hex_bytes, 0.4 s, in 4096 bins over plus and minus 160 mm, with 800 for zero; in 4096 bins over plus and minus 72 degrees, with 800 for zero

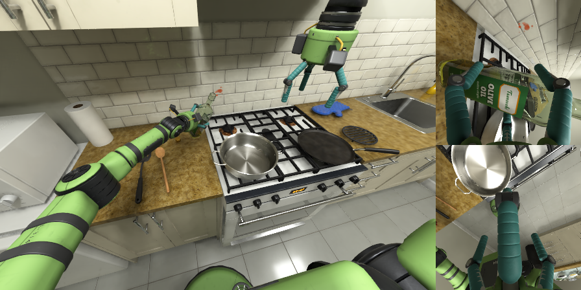R 225 177 360, 0 100 0, 97 0 24, 102. L -89 400 623, 36 35 86, 11 -94 33, 94. Camera 588, 0 69 72, 100 0 0

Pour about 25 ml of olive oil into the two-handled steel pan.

8008008008008008000006B382C7C881A8699BF2A2
